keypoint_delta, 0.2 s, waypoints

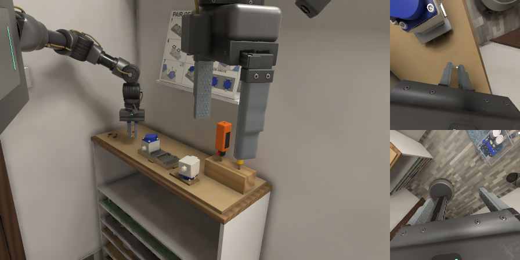R 34 103 293, 0 100 0, 32 0 -95, 110. L -270 493 1209, 0 100 -1, -99 -1 -14, 16. Base. Camera 570, 2 35 94, 100 -5 0

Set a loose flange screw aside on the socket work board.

R500500499 L500539500506501502496500501 B500500500
